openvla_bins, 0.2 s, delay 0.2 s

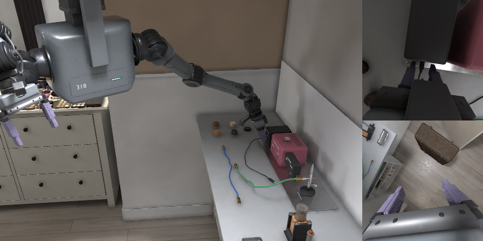R -392 31 883, 29 89 35, -64 45 -62, 94. L 443 87 1771, 37 82 44, 5 46 -89, 36. Base. Camera 962, -3 -89 -46

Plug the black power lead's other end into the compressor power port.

128 128 128 128 128 128 255 122 132 101 129 151 140 108 128 128 128
